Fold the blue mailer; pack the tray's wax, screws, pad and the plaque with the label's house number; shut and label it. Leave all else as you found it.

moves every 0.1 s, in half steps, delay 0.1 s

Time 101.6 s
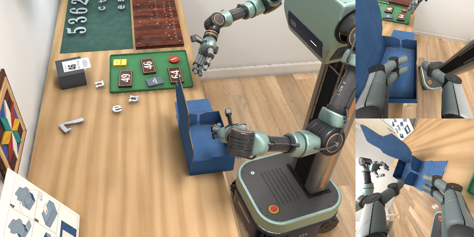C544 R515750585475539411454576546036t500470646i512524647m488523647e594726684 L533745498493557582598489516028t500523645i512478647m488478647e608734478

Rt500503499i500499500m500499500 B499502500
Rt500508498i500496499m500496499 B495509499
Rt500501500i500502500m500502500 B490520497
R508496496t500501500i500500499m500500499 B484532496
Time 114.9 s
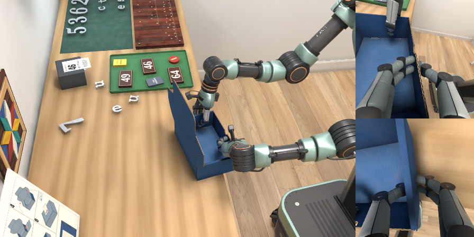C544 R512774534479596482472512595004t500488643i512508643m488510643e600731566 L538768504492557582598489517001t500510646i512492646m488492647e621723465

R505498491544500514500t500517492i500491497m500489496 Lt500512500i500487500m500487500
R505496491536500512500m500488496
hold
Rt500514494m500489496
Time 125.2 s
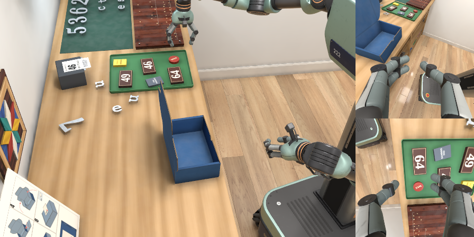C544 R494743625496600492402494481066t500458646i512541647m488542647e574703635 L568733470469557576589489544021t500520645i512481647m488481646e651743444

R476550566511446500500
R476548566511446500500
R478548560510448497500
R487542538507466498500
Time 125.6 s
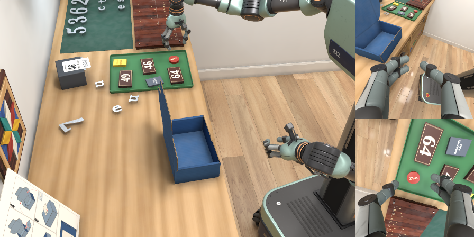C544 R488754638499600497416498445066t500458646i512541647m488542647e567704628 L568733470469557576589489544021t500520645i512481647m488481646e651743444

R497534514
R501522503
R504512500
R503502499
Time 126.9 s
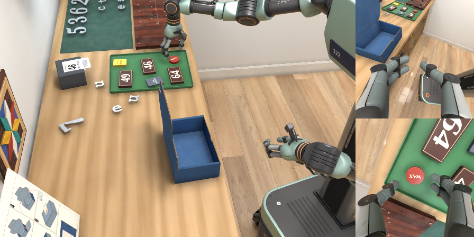C544 R486770643500600500425500434066t500458646i512541647m488542647e563704621 L568733470469557576589489544021t500520645i512481647m488481646e651743444

R503544499
R503526497t500504500i500496500m500496500
Rt500505500i500495500m500495500
Rt500505500i500495500m500495500
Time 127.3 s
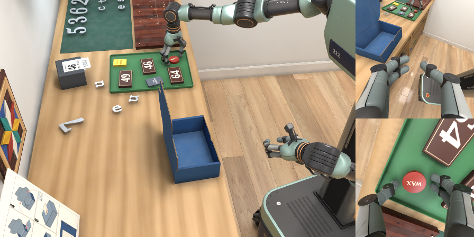C544 R486778643500600500426499433062t500460646i512539647m488540647e560704617 L568733470469557576589489544021t500520645i512481647m488481646e651743444

Rt500505500i500495500m500495500
Rt500505500i500495500m500495500
Rt500505500i500495500m500495500
R506502500t500505500i500495500m500495500
Rt500505500i500495500m500495500
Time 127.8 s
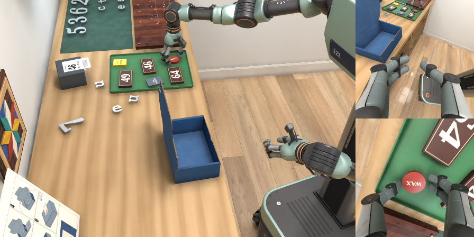C544 R486778643500600500426500433052t500466646i512534647m488535647e560704618 L568733470469557576589489544021t500520645i512481647m488481646e651743444

Rt500505500i500495500m500495500
R504502500t500505500i500495500m500495500
Rt500505500i500499500m500495500
Rt500500499m500495500
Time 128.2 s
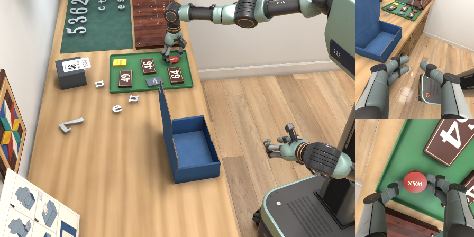C544 R486777643500600500426500433044t500469646i512531647m488530647e560704617 L568733470469557576589489544021t500520645i512481647m488481646e651743444

Rt500502500m500499500
Rt500505498i500496499m500497499
Rt500509498i500494499m500496499
Rt500511498i500493499m500494499
R504500500i500493499
R504490500m500494499
R504472500
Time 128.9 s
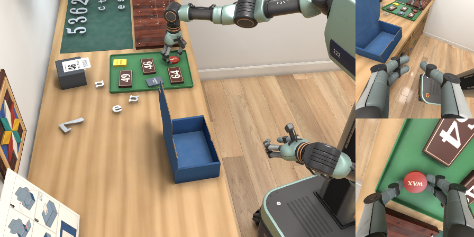C544 R486778643500600500426500433042t500470645i512530646m488530646e560704617 L568733470469557576589489544021t500520645i512481647m488481646e651743444

R504432501i500492499m500493499
R504402500
R505422498
R505466498
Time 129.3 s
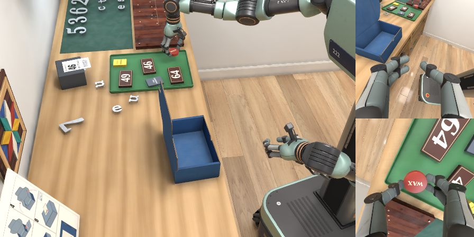C544 R486764643500600500426500433042t500470646i512530647m488530647e563704622 L568733470469557576589489544021t500520645i512481647m488481646e651743444

hold
hold
hold
hold
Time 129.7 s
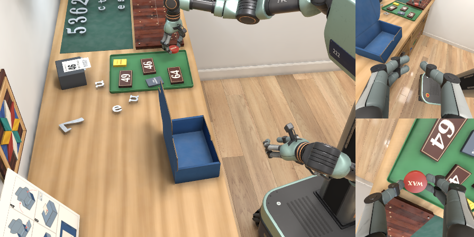C544 R486763643500600500426500433042t500470646i512530647m488530647e563704623 L568733470469557576589489544021t500520645i512481647m488481646e651743444

R508490447500508500500
R511484397500516500500
R512482367500518500500
R512480367500518500500
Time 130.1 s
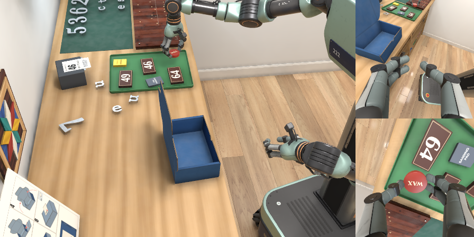C544 R487761630500600500421500438042t500470646i512530647m488529647e566708623 L568733470469557576589489544021t500520645i512481647m488481646e651743444

R512480371500518500500
R511482369500520500500
R510480371500520500500
R510480371497518501500
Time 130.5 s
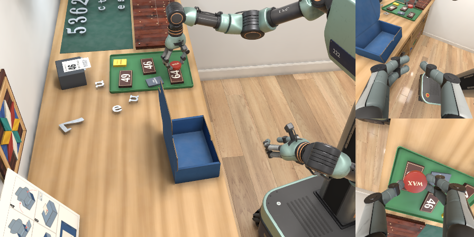C544 R489758604500600501414500449042t500470646i512530647m488529647e567716614 L568733470469557576589489544021t500520645i512481647m488481646e651743444

R513480370497518507500
R512482371497518514500
R514482372495518517500
R516482373493518519500
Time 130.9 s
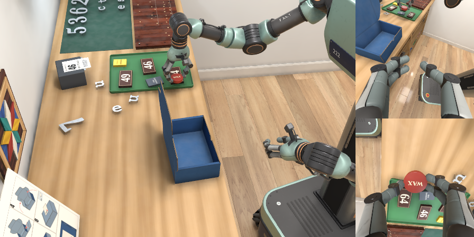C544 R491754577493600499408494461042t500470646i512530647m488529647e566723600 L568733470469557576589489544021t500520645i512481647m488481646e651743444

R528486374493518519500
R540492376491518518500
R548496384486516509500
R548498384482516502500
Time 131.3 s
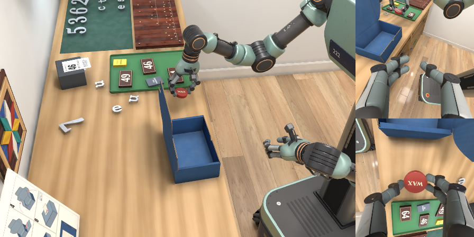C544 R497752551481598495406480474042t500470646i512530647m488529647e572732582 L568733470469557576589489544021t500520645i512481647m488481646e651743444

R535500378494510500500
R520504373507506498500
R505506373513500488500
R499508383510500476500
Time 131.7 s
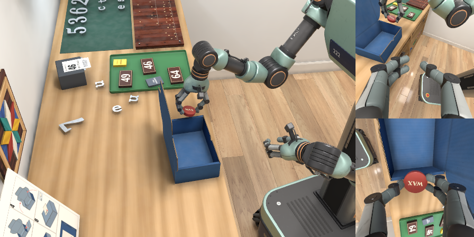C544 R503753526481598495404481481042t500470646i512530647m488529647e579733559 L568733470469557576589489544021t500520645i512481647m488481646e651743444

R492518417507498472500
R489534468505500476500
R486546497501500486500
R487548506
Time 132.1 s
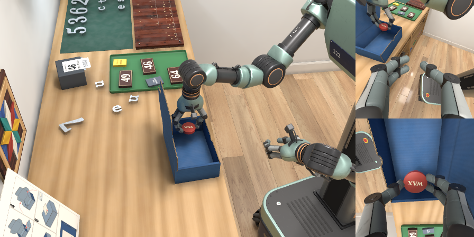C544 R501760512500600501402500480042t500470646i512530647m488529647e571720547 L568733470469557576589489544021t500520645i512481647m488481646e651743444

R493552502
R497552501
R500556500500500500500
R501554503
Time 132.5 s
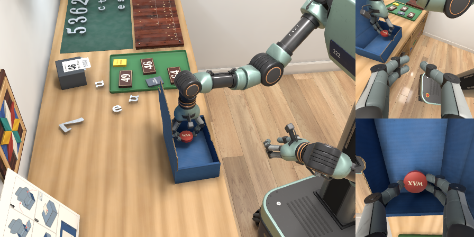C544 R500771512500600500402500479042t500470646i512530647m488529647e570721548 L568733470469557576589489544021t500520645i512481647m488481646e651743444

R501544503
R503530503
R502512501
hold
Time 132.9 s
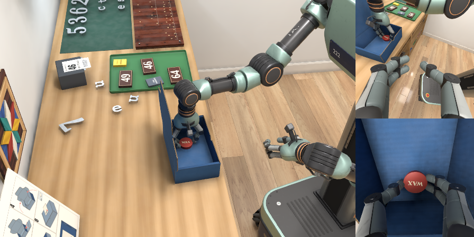C544 R500778512500600500402500480042t500470646i512530647m488529647e571721548 L568733470469557576589489544021t500520645i512481647m488481646e651743444

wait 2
Rt500506499i500495499m500496499
Rt500501500i500499500m500499500
Rt500499500i500501500m500501500
Rt500498500i500503500m500503500
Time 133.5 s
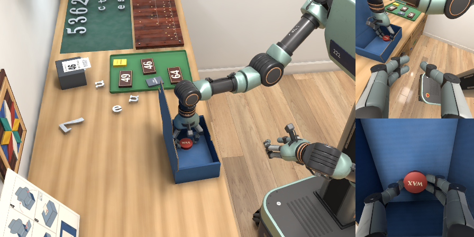C544 R500778512500600500402500479044t500469646i512531647m488530647e571721548 L568733470469557576589489544021t500520645i512481647m488481646e651743444

Rt500497500i500504500m500504500
Rt500494500i500506500m500506500
R501500503t500492500i500508500m500508500
Rt500493499i500508500m500508500
Rt500497500
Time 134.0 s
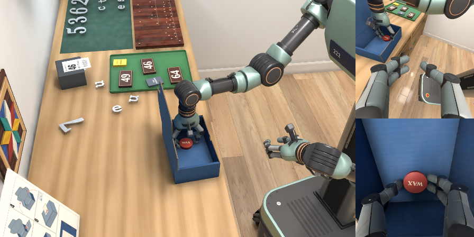C544 R500778512500600500402500479053t500464646i512534646m488534646e571721548 L568733470469557576589489544021t500520645i512481647m488481646e651743444

Rt500500499i500505500m500505500
R501496503t500501500
R501482503t500501500
R504462501i500499500m500499500
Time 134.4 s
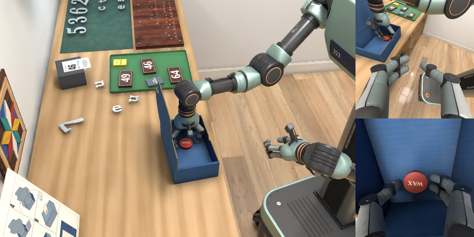C544 R500778512500600500402500479062t500461645i512541646m488540646e571721548 L568733470469557576589489544021t500520645i512481647m488481646e651743444

R508430501i500497500m500497500
R516410504499500502500i500496500
R517398505498500510500m500497500
R517406517495500517500
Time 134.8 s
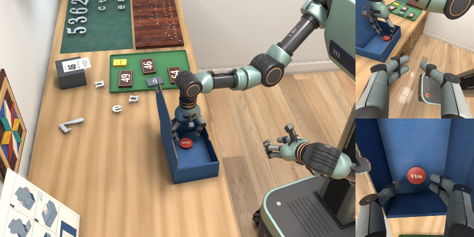C544 R501763512499600499402499479059t500462645i512538646m488538646e573722547 L568733470469557576589489544021t500520645i512481647m488481646e651743444

R512430552489500523500
R505454590482500525500
R496464613478500524500
R488460622478500517500
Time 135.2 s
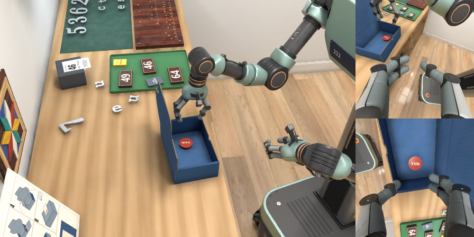C544 R503750524482598490404480481058t500462645i512537646m488537646e577732561 L568733470469557576589489544021t500520645i512481647m488481646e651743444

R486458623486498509500
R485456621494498504500
R484456618
R485454621
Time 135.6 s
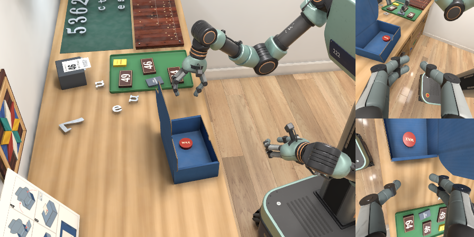C544 R499743546476595481406472482058t500462645i512537646m488537646e573732583 L568733470469557576589489544021t500520645i512481647m488481646e651743444

R485454621
R486456617
R490468584
R499486536
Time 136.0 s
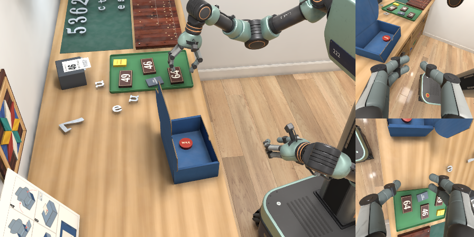C544 R495734571476595481406472482058t500462645i512537646m488537646e569721611 L568733470469557576589489544021t500520645i512481647m488481646e651743444

hold
hold
hold
hold
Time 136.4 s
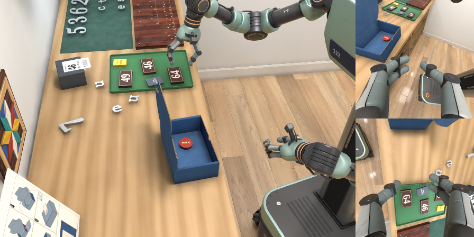C544 R495732575476595481406473482058t500462645i512537646m488537646e570718616 L568733470469557576589489544021t500520645i512481647m488481646e651743444

hold
R501498503
hold
hold
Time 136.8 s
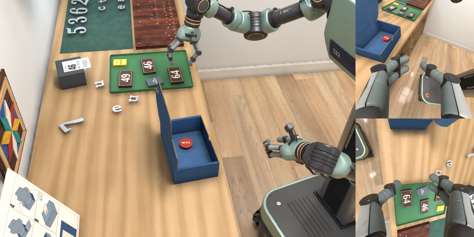C544 R495732575476595481406473482058t500462645i512537646m488537646e570718616 L568733470469557576589489544021t500520645i512481647m488481646e651743444

hold
B500498501
R503496499 B498492507
B495481516
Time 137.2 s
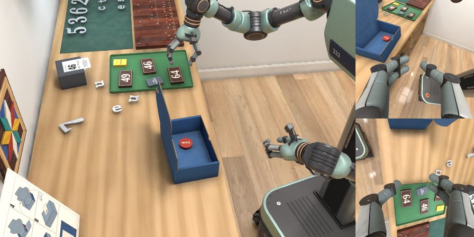C544 R494732575476595481406473481058t500462645i512537646m488537646e569718616 L568733470469557576589489545021t500520645i512481647m488481646e651743445

B492468527
B490456536
B488447543
B487440549
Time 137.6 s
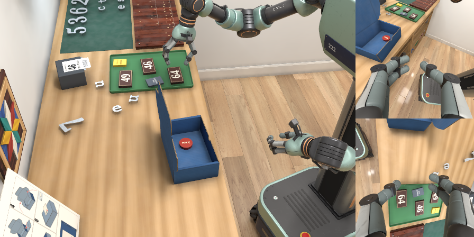C544 R490732575477595479407472474058t500462645i512537646m488537646e562718621 L572733476463557573585489551021t500520645i512481647m488481646e655743455

B486436552
B486432556
B486433556
B487434556
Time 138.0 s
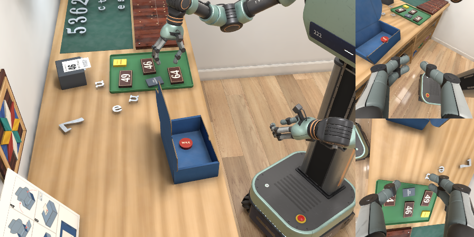C544 R479732576481595476412472460058t500462645i512537646m488537646e545718632 L575733491452557567576489564021t500520645i512481647m488481646e661743481

B487439551
B488443547
B489452539
B491462531
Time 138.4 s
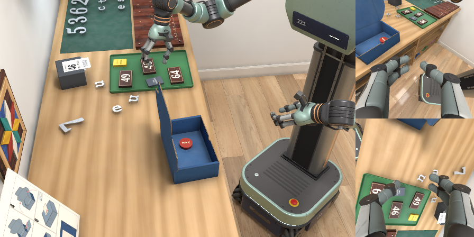C544 R469732575485595473420473447058t500462645i512537646m488537646e523718640 L577733506442557558565490575021t500520645i512481647m488481646e663743513

B493473523
B496485514
hold
hold
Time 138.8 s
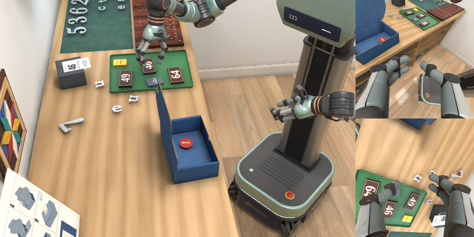C544 R466732574486595473422473444058t500462645i512537646m488537646e517719641 L577733510440557556562489578021t500520645i512481647m488481646e663743520

hold
hold
hold
R484510532499526493500t500499500i500501500m500502500
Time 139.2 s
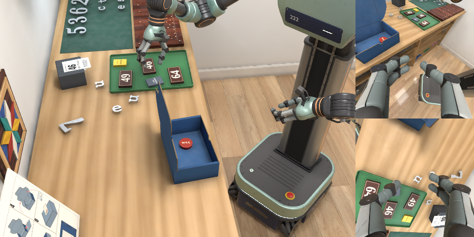C544 R467732573486595473422473444058t500462645i512537646m488537646e517718642 L578733509440557556562489578021t500520645i512481647m488481646e663743520

R467520556499550487500
R459526570499562484500
R457526571499566484500t500499500
R457526571499566484500
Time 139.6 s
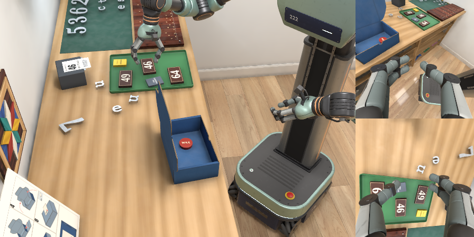C544 R458737586486597478404481479060t500461645i512538646m488539646e516714652 L577733509440557556562489578021t500520645i512481647m488481646e663743521

R458526570499566484500
R458526570499566487500
R459524567499564490500
R457524571499566490500
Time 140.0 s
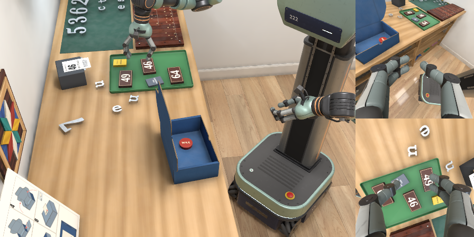C544 R450742598487598483402490520060t500461645i512538646m488539646e515710657 L577733509440557556562489578021t500520645i512481647m488481646e663743521

R458526570499566490500
R457526571500568492500
R460526568502566493500
R460524568502564493500
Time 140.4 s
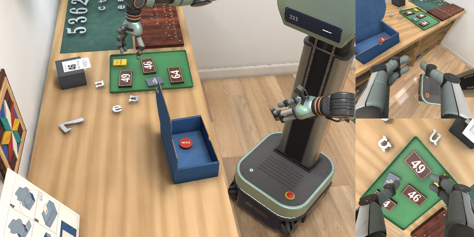C544 R441748612487598488422497562060t500461645i512538646m488539646e514706661 L577733509440557556562489578021t500520645i512481647m488481646e663743521

R458526570500566494500
R459524567500566497500
R458526570500566497500
R458524570500566497500
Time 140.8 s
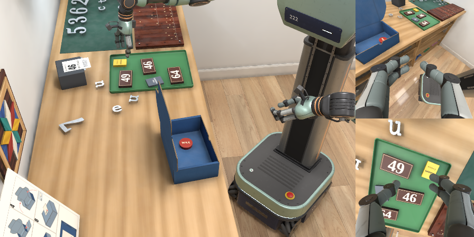C544 R431754627488599494458500591060t500461645i512538646m488539646e513705659 L577733509440557556562489578021t500520645i512481647m488481646e663743521

R460524565501562499500
R476526539503540500500
R494526514501516501500
R501520501
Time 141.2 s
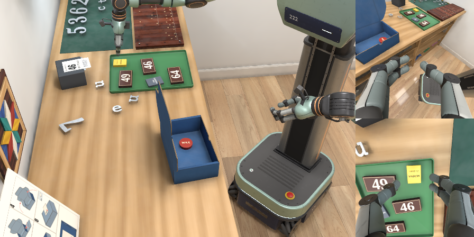C544 R424760638488599499493500600061t500461645i512538646m488539646e510703653 L577733509440557556562489578021t500520645i512481647m488481646e663743521

R503512500
R504504499
hold
hold
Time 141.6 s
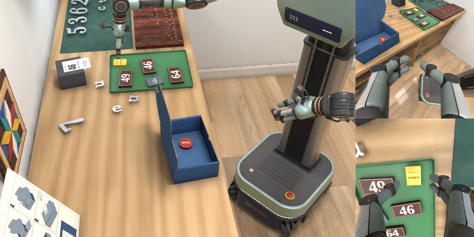C544 R424763638488599499493500600061t500461645i512538646m488539646e510704652 L577733509440557556562489578021t500520645i512481647m488481646e663743521

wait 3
R504496499
hold
R504496499
hold
hold
R504522499
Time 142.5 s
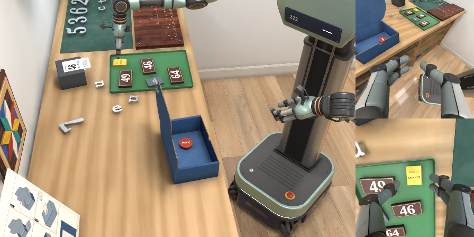C544 R424763637488599499493500600061t500461645i512538646m488539646e510704653 L577733509440557556562489578021t500520645i512481647m488481646e663743521

R504548499
R504562499
R503558500
R503542500
